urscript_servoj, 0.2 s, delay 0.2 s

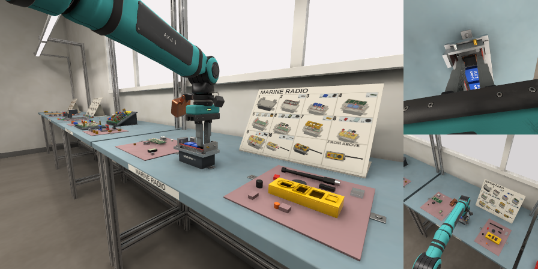R joints -18 5 97 0 78 -76, 672 200 80, 0 0 -100, -100 -7 0, 23. Camera 277 -254 216, 64 75 -18, 76 -65 -1
servoj([-0.3157, 0.0835, 1.6948, 0.0006, 1.3615, -1.3211])
rq_move(202)

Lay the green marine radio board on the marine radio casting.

servoj([-0.3201, 0.0850, 1.6695, 0.0002, 1.3866, -1.3166])
rq_move(128)
